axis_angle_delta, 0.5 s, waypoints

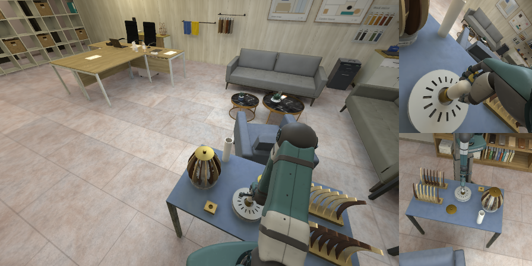R 440 -166 947, 0 0 -100, 90 -44 0, 14, tips 3 26 124, 26 67 125, 6 44 69. Base. Camera 24 168 1820, 75 -4 -66, -6 -100 0

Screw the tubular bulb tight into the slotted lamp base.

position: -0.1 0.0 -0.1; rotation: 0.85 0.47 0.23 0.1; gripper: 1.8; thumb: 1.2 -0.5 0.0; index: -1.2 0.4 0.0; middle: 0.0 -0.1 0.0
base: 0.0 0.0 0.0
